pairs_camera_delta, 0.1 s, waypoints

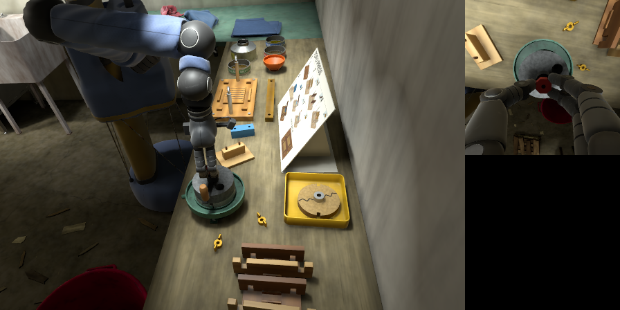R -63 31 909, 9 74 67, -1 67 -74, 20, tips 0 -22 176, 15 20 177, -15 20 177. Base. Camera 796, -9 -74 -67

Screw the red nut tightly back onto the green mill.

position x=+2 y=+0 z=+0 rotation rx=+0.0 ry=-0.5 rz=-0.7 grip=-14 thumb thumb_x=+0 thumb_y=+0 thumb_z=+0 | base forward=+0 left=+1 turn_left=+0.0
